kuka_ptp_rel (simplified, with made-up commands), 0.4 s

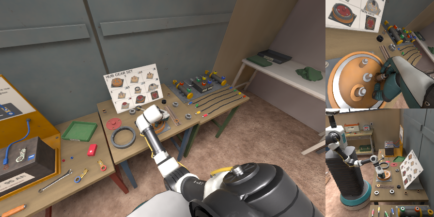R joints 20 -1 89 -31 -84 55, 512 -310 26, 0 0 -100, 54 -84 0, 20, tips 17 22 108, 17 69 109, 6 44 64, -10 43 58, -23 41 52. Torso joints 305. Base. Camera 94 -47 662, 58 -39 -72, -53 -85 3

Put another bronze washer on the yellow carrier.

PTP_REL {A1 0.09, A2 -0.03, A3 0.07, A4 -0.01, A5 -0.15, A6 -0.09}
GRIP(26.4)
SET_thumb({thumb_x -0.6, thumb_y -0.2, thumb_z -1.7})
SET_index({index_x -0.5, index_y 2.4, index_z -0.5})
SET_middle({middle_x 0.0, middle_y -0.8, middle_z 6.3})
SET_ring({ring_x 0.1, ring_y -1.4, ring_z 4.4})
SET_little({little_x 0.9, little_y -2.3, little_z 6.3})
